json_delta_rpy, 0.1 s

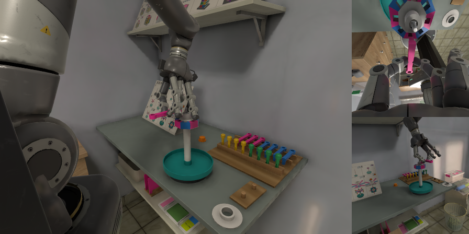R 403 -225 269, -28 26 -92, -85 -52 11, 7, tips 0 -16 175, 30 105 172, 0 14 177, -30 98 176. Base. Camera -177 -198 444, 94 -9 -33, -11 -99 -4

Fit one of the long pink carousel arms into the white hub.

{"arm": {"position": {"x": -0.2, "y": -0.1, "z": -2.0}, "rotation": {"roll": -0.3, "pitch": -0.2, "yaw": -0.3}, "grip": 0.00}}
